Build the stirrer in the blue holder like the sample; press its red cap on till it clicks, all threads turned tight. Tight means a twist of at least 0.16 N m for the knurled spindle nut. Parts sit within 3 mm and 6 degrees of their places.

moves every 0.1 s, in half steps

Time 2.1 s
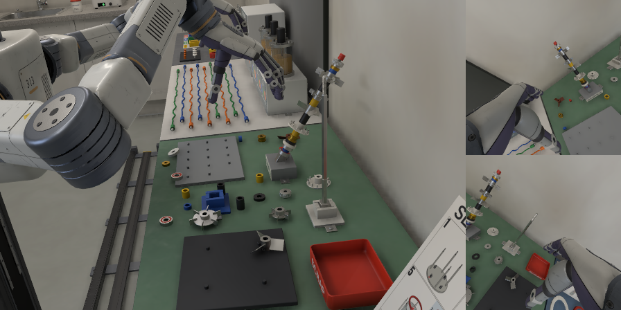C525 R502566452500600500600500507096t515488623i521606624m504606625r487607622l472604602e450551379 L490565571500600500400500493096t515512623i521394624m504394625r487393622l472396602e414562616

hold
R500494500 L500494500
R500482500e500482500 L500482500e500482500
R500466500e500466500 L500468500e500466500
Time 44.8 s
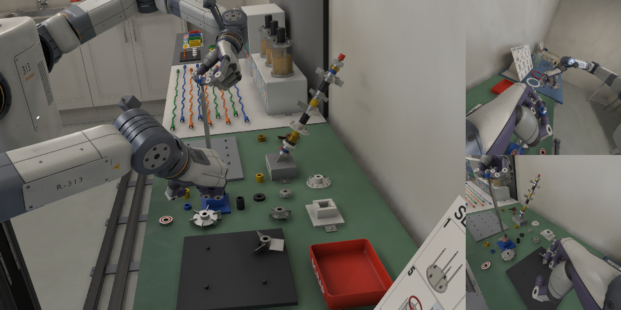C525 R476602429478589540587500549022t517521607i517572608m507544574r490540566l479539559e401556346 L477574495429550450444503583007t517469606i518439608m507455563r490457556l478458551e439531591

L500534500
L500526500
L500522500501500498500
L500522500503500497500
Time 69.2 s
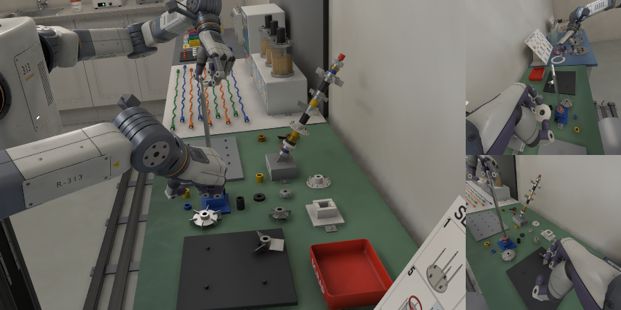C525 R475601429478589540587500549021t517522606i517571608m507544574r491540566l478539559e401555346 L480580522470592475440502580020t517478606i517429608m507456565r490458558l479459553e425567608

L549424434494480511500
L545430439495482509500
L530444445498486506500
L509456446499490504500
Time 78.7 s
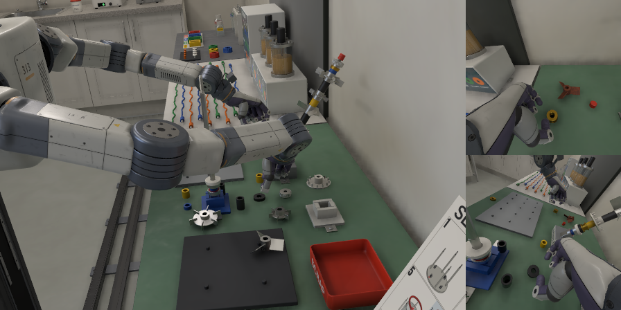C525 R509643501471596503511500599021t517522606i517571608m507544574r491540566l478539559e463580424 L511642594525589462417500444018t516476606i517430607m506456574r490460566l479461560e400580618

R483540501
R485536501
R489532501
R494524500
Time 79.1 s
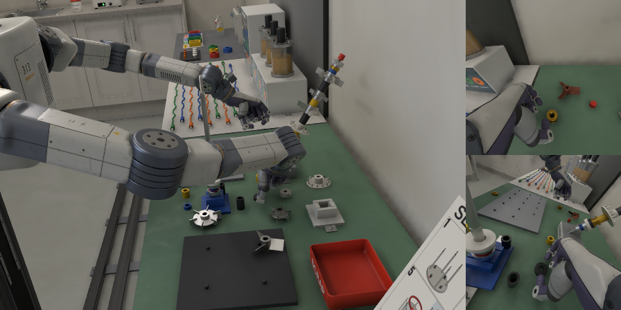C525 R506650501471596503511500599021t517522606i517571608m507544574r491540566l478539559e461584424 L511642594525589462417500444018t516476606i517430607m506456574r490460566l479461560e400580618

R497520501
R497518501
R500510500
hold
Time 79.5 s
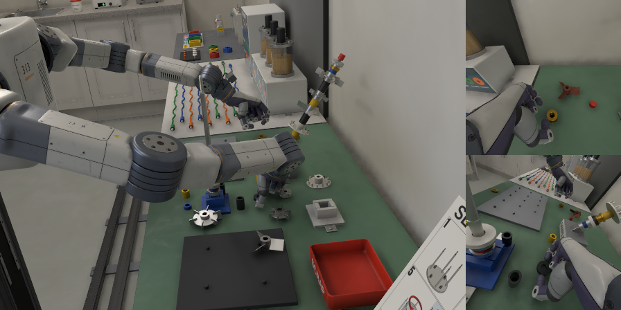C525 R505653501471596503511500599021t517522606i517571607m507544574r491540566l479539559e461585425 L511642594525589462417500444018t516476606i517430607m506456574r490460566l479461560e400580618

hold
Rt500505500i501495500
hold
hold
R500506500t500501501i499500500
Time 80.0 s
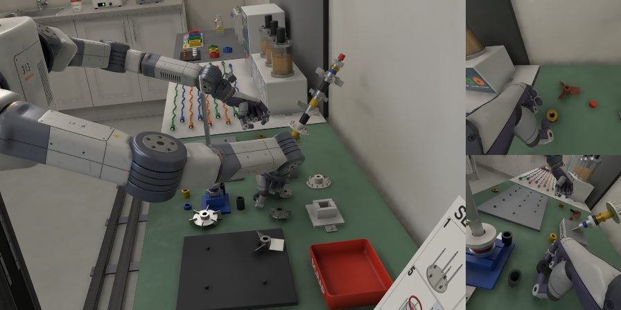C525 R505653501471596503511500599016t518525606i518567608m507544574r491540566l479539559e461585425 L511642594525589462417500444018t516476606i517430607m506456574r490460566l479461560e400580618

Rt499500500i500498499r500501499
Rt499501500i500497499m500500497r500500497l500500497
Rl501500497
Rt499503500i500496499m500500497r500500497
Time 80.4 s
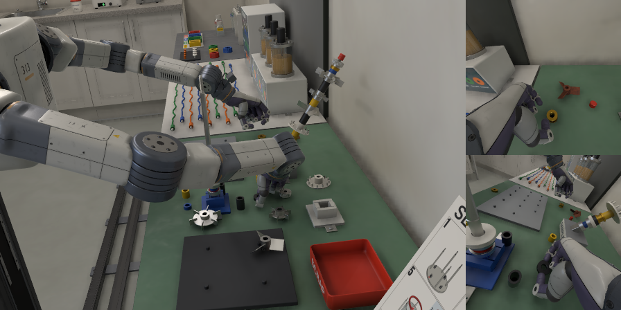C525 R505653501471596503511500599015t518525605i517566607m507544571r491540564l479539557e461585425 L511642594525589462417500444018t516476606i517430607m506456574r490460566l479461560e400580618

Rm500500497r500500497l501501498
R500498500m500500497l500500498
R500488500i501496499m500500497r499500497l500500498
R501476498500502500500m500500497r499501498l500501498
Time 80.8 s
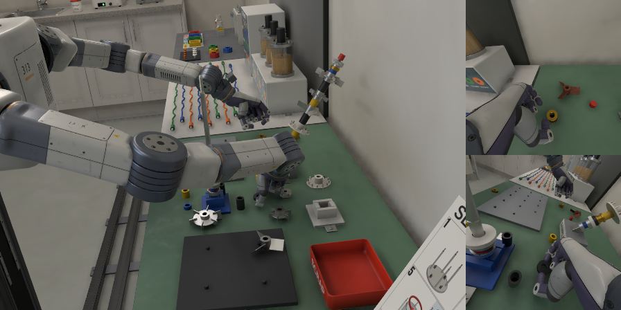C525 R505652501471596503511500599014t517526606i517567608m507544568r491540561l479539555e461585424 L511642594525589462417500444018t516476606i517430607m506456574r490460566l479461560e400580618

R499464497500504500500t500501499i500497499
R497450497500508500500i500497499m499500500r500502499l500501500
R494436494500510500500m500500501r500501500e508464456
R490418491500514500500r500501501e508452444
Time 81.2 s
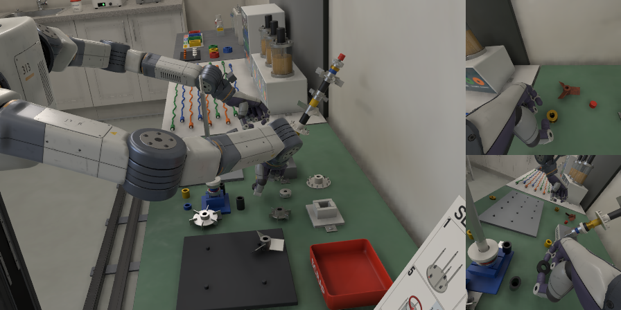C525 R505643501472596504515500599015t517526606i517567608m506544567r490541559l478541554e462580418 L511642594525589462417500444018t516476606i517430607m506456574r490460566l479461560e400580618

R485408487500516500500e504444436
R482398484502518501500e500440435
R479394481501518503500
R480388479499520502500 L500500500
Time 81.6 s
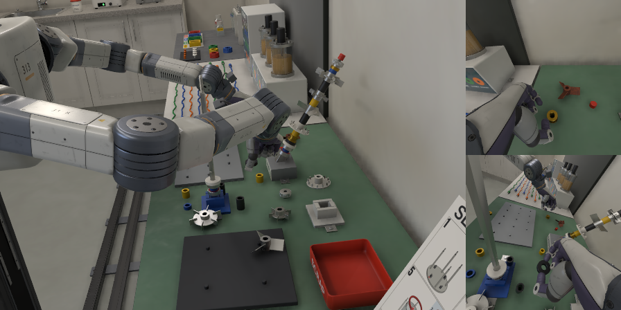C525 R502624498472596508527500596015t517526606i517567608m507544567r490542560l478541554e462569405 L511642594525589462417500444018t516476606i517430607m506456574r490460566l479461560e400580618

R479388481499520502500
R479388481500520500500i501496499r500500499e491432455
R477390480500518500500t500502499m500500499e487432456
R479392481500518500500l500500499e486434464
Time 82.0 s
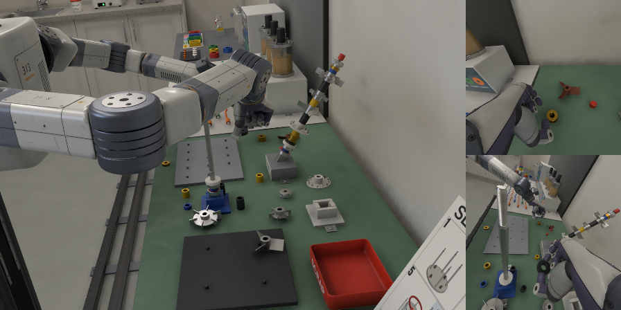C525 R497602494474596511540500592014t517526606i518567608m507544567r490542560l478541554e460555395 L511642594525589462417500444018t516476606i517430607m506456574r490460566l479461560e400580618

R479390481499518502500r500501499e483436467
R479392481499520502500m500500499e482438471
R479398481499518502500t500501499r500500499e479444472
R482402486502516501500e481448479
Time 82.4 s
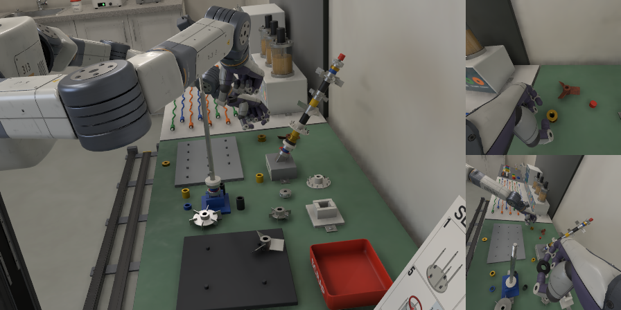C525 R493580490475596515552500586014t517526606i518567608m507544566r490542559l478541553e456543389 L511642594525589462417500444018t516476606i517430607m506456574r490460566l479461560e400580618

R478416489500514500500e482454484
R472438502500510500500i500497499e488464492
R467458510500506500500m500500501r500500501l501500501e494472500
R467478517m500500502e497480503
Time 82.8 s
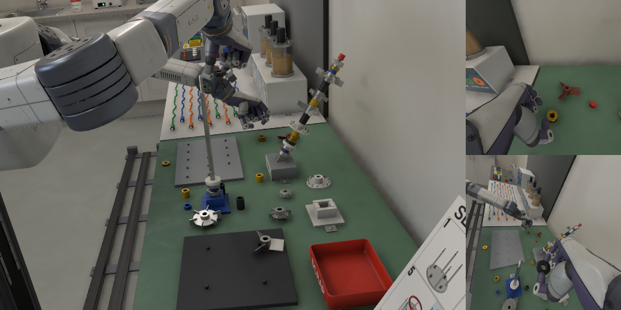C525 R488566490477596517558500581014t517526606i517567608m507544566r490542559l478541553e454535387 L511642594525589462417500444018t516476606i517430607m506456574r490460566l479461560e400580618

R474490515
R484498510
hold
hold
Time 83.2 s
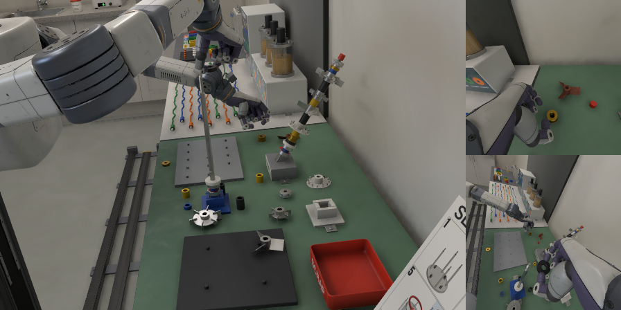C525 R484565492477596517558500581014t517526606i517567608m507544567r490542559l479541554e453534387 L511642594525589462417500444018t516476606i517430607m506456574r490460566l479461560e400580618

hold
R489502509499500502500 L504512493
R477504518 L509522486
R471506524499500502500 L511532480
R472508522501500503500 L511532485
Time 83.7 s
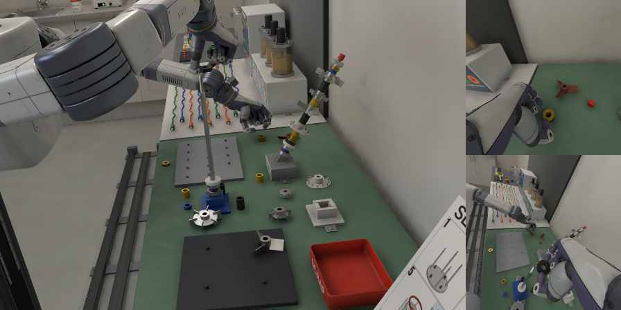C525 R481566495476596517558500581014t517526606i517567608m507544567r490542559l479541554e454533389 L512646592525589462417500444018t516476606i517430607m506456574r490460566l479461560e402582616

R481510515 L508528488
R489512507 L505522491
R497514501 L501518496
R499514502 L501516498t501496500i500504500
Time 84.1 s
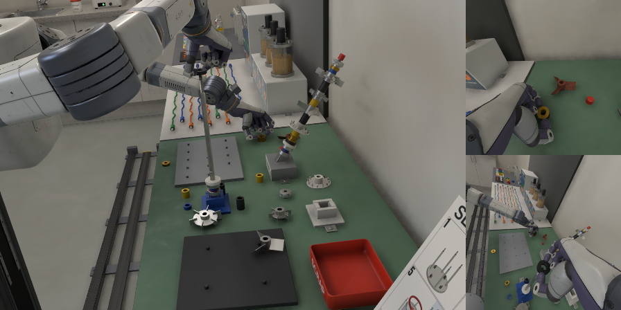C525 R478568497475595518558500581014t517526606i517567608m507544567r490542559l479541554e454534389 L513651590525589462417500444018t516476606i517430607m506456574r490460566l479461560e403585615

R500516500
R500518500 Lt501496500i500504500
R500528500 Lt500499500i500504500
R500536500 Lt500501500i500501500
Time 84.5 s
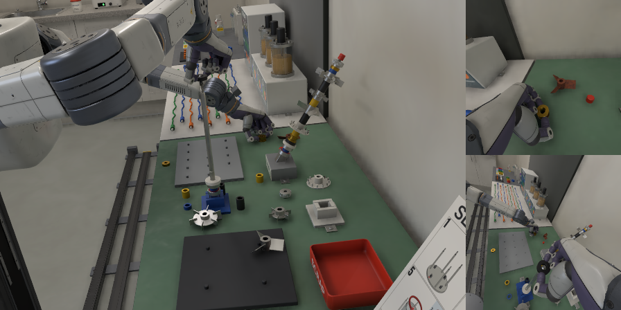C525 R478572497475595518558500581014t517526606i517567608m507544567r490542559l479541554e455536389 L513652590525589462417500444013t517473606i517433608m506456574r490460566l479461560e403586614

R500540500e501508498 Lt500499499i501503499m500500497r500500497l500500498
R500534500e501508498 Ll501500497
R500526500 Lt500496499i500504499m500500497r500500497
R500522500 Li500504499m500500497r500500497l501499497
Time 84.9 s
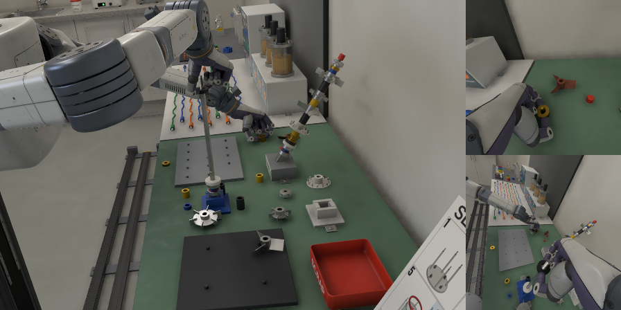C525 R478579497475595518558501581014t517526606i517567608m507544567r490542559l479541554e455538388 L513652590525589462417500444012t517473606i518434608m506456571r490460563l479461557e403586614

R500518500501500503500 Lm500500497r500500497
R500518500504500506500 Lm500500497r500500497l500500498
R501528498506500508500 Lm500500497r500499498l500499498
R501542498506500508500
